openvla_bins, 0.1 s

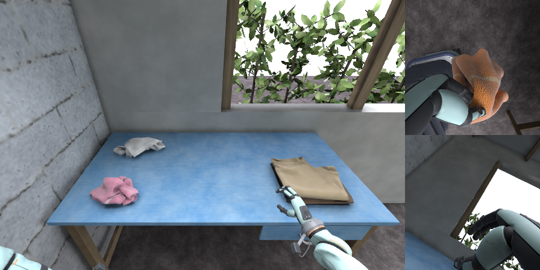R 271 226 681, -38 3 93, 0 -100 3, 40, tips 12 13 104, 18 66 105, 4 66 105. L -171 487 598, 81 0 59, 18 -95 -25, 0, tips 17 -34 104, 17 -49 106, 7 -46 105. Base. Head 0 32. Camera 1534, 0 -84 -54

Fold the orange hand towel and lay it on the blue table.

128 128 128 128 128 128 127 128 128 128 128 128 128 128 128 128 135 121 129 135 137 133 0 128 128 128 128 128 128 128 128 128 128 128 128 128 128
